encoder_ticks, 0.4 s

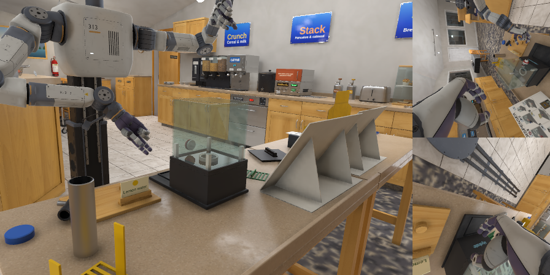R joints 43 38 -87 118 18 -49 -64, 445 -17 910, 87 16 -47, -44 69 -58, 46, tips 15 17 124, 24 77 125, 6 78 125, -10 40 65, -21 39 59. L joints 82 86 -49 111 118 -64 -79, 498 350 1356, 76 0 -65, 0 100 0, 25, tips 15 -27 124, 24 -67 125, 6 -67 126, -10 -40 66, -21 -39 59. Torso joints 819. Camera 1266 -516 1174, -70 68 -23, 69 72 4
2537,2483,1062,3394,2253,1496,1322,46,15,17,124,24,77,125,6,78,125,-10,40,65,-21,39,59,2976,3029,1495,3308,3395,1319,1151,25,15,-27,124,24,-67,125,6,-67,126,-10,-40,66,-21,-39,59,819

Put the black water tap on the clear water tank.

2688,2525,974,3394,2495,1433,1124,48,15,16,125,24,79,126,6,78,125,-10,40,66,-21,39,59,2976,3029,1495,3308,3396,1318,1151,25,15,-27,124,24,-67,125,6,-67,126,-10,-40,66,-21,-40,59,819
